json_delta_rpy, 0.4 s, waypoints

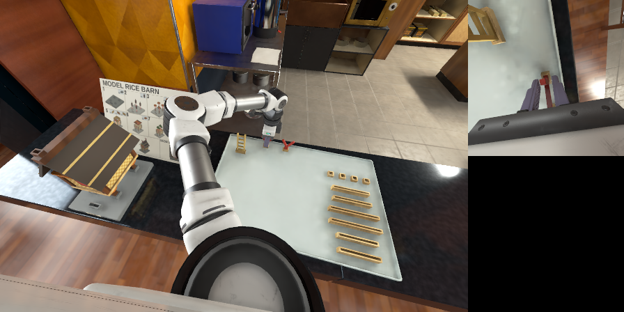R 817 -59 39, 0 0 -100, 99 -12 0, 24. Base. Head 8 52. Camera 244 10 649, 61 9 -79, 14 -99 0

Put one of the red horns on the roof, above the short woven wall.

{"arm": {"position": {"x": 0.0, "y": 0.0, "z": 0.1}, "grip": 0.00}, "base": {"forward": -0.2, "left": 0.2, "turn_left": 0.0}}
